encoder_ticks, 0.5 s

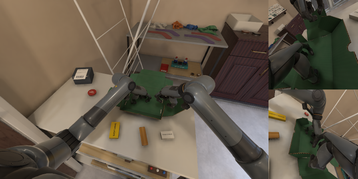R joints 33 32 -36 111 54 -72 -8, 547 -12 893, 5 4 -100, 44 90 6, 13, tips 17 26 108, 26 66 109, 6 44 73, -13 40 65. L joints 22 23 -19 97 47 -74 -26, 589 125 806, 1 -2 -100, -58 82 -2, 34, tips 17 -12 111, 27 -82 113, 6 -44 75, -13 -40 67. Torso joints 626. Base. Head 17 45. Camera 124 24 1384, 68 21 -70, 29 -96 0
2428,2413,1635,3307,2660,1231,1956,13,17,26,108,26,66,109,6,44,73,-13,40,65,2298,2311,1831,3153,2587,1204,1751,34,17,-12,111,27,-82,113,6,-44,75,-13,-40,67,626,0,0,2048,2243,2558

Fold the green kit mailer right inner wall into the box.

2450,2414,1647,3311,2677,1209,1966,13,17,25,108,26,66,109,6,44,74,-13,40,66,2295,2309,1823,3134,2583,1213,1741,35,17,-12,112,27,-82,115,6,-44,75,-13,-40,66,625,0,0,2048,2243,2558
